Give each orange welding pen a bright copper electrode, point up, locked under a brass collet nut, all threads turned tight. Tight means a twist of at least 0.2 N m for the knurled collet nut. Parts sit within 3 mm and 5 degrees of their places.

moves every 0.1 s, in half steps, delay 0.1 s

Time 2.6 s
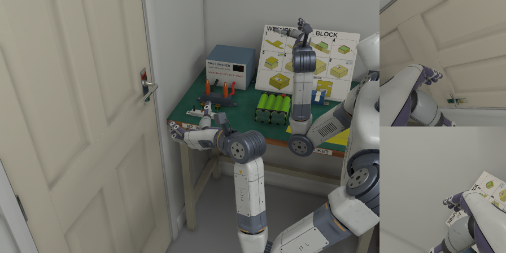C536 R582663615449491586586500551096t515488623i521606624m504606625r487607622l472604602e592751559 L490673495480492598589456515096t515512623i521394624m504394625r487393622l472396602e533742421

hold
B500500504
B500500516
B500500532
B500500548
B500500560
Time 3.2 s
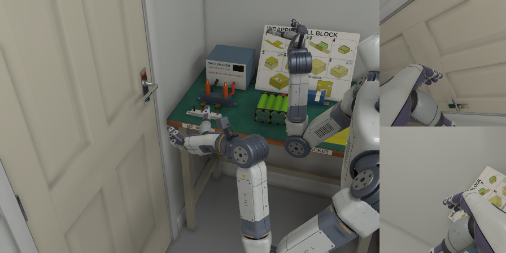C536 R573663613444491582583500556096t515488623i521606624m504606625r487607622l472604602e588751557 L489673487474492596588456520096t515512623i521394624m504394625r487393622l472396602e535742417

B500500567
B500500572
B500500573
B500500570
B500500562
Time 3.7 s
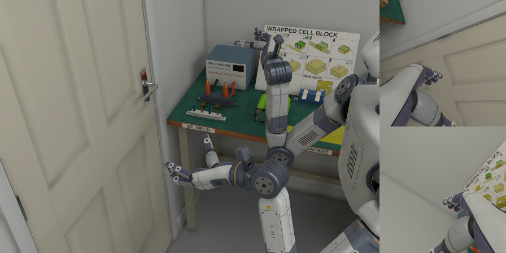C536 R539663594425491566566500575096t515488623i521606624m504606625r487607622l472604602e568751544 L489673451451492587580456541096t515512623i521394624m504394625r487393622l472396602e550742396

B500500549
B500500536
B500500520
hold
hold
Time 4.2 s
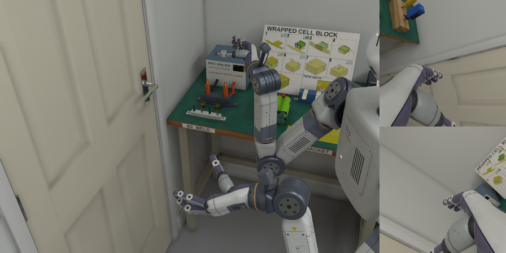C536 R523663579417491555555500583096t515488623i521606624m504606625r487607622l472604602e557751533 L493673431439492579573456552096t515512623i521394624m504394625r487393622l472396602e563742384

hold
hold
hold
hold
Ri499500500m500493500r500499500
Ri497500500m500467494r500480501l501492504
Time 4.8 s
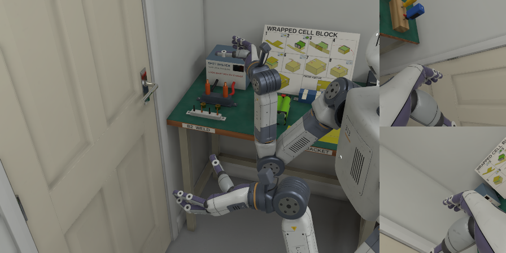C536 R523663580417491555555500583096t515488623i521606624m504606625r487607622l472604602e557751533 L493673432439492579573456552096t515512623i521394624m504394625r487393622l472396602e563742384

Ri495500500m501445473r501448487l503463506
Rm502451457r502439457l507440486
Ri497500500m501475462r502461448l506449460
Rr502488463l506477456
Rm501498493r501499489l501496476
